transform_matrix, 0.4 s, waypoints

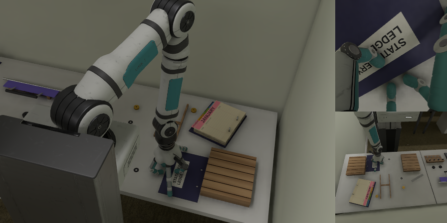R 338 -154 1, 0 -8 -100, 1 100 -8, 43, tips 0 -30 133, 111 -36 131, 17 24 132, -17 24 132, -113 -37 129. Base. Camera -487 -351 1135, 70 18 -69, 27 -96 2
matrix: -1.000 0.012 -0.002 0.338 0.012 0.997 -0.083 -0.154 0.001 -0.083 -0.997 0.001; gripper: 0.043; thumb: 0.000 -0.030 0.133; index: 0.111 -0.036 0.131; middle: 0.017 0.024 0.132; ring: -0.017 0.024 0.132; little: -0.113 -0.037 0.129
base: 0.000 0.000 0.000

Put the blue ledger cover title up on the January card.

matrix: -1.000 0.012 -0.001 0.339 0.012 0.996 -0.086 -0.165 0.000 -0.086 -0.996 -0.001; gripper: 0.044; index: 0.113 -0.036 0.130; middle: 0.018 0.025 0.133; ring: -0.018 0.024 0.133; little: -0.112 -0.036 0.129
base: 0.000 0.000 -0.001
